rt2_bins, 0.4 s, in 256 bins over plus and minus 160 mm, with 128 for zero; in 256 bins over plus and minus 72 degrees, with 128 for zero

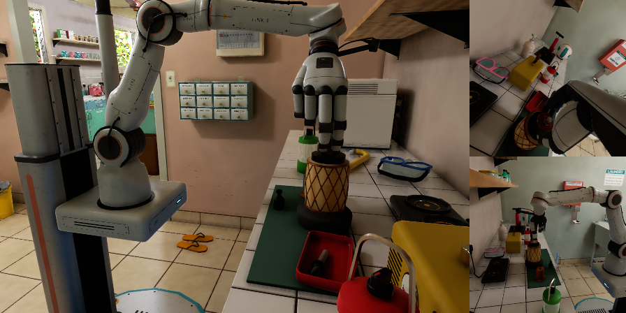R 645 -83 201, 2 0 -100, -3 -100 0, 38, tips 21 36 176, 34 95 178, 9 95 178, -15 60 80, -31 59 72. Base. Camera 600 -743 342, -24 93 -27, 97 24 -1

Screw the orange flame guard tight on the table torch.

0 128 128 128 128 128 100 209 127 114 132 129 135 129 128 135 130 128 128 128 128 128 128 128 128 128
